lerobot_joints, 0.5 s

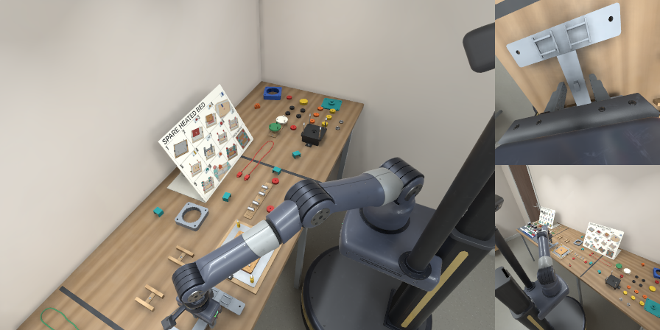R joints -58 77 22 0 81 148, 421 575 846, 1 1 -100, 100 0 1, 46. Torso joints 480. Base. Camera 110 768 1753, 39 -60 -70, -87 -49 -6
{"j1.pos": -57.9, "j2.pos": 76.5, "j3.pos": 21.8, "j4.pos": -0.2, "j5.pos": 81.0, "j6.pos": 147.8, "grip.pos": 42, "t1.pos": 480.3, "forward.pos": 0.0, "left.pos": 0.0, "turn_left.pos": 0.0}

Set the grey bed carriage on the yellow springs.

{"j1.pos": -57.9, "j2.pos": 76.7, "j3.pos": 21.8, "j4.pos": -0.2, "j5.pos": 81.0, "j6.pos": 147.8, "grip.pos": 7, "t1.pos": 480.3, "forward.pos": 0.0, "left.pos": -0.1, "turn_left.pos": 0.0}
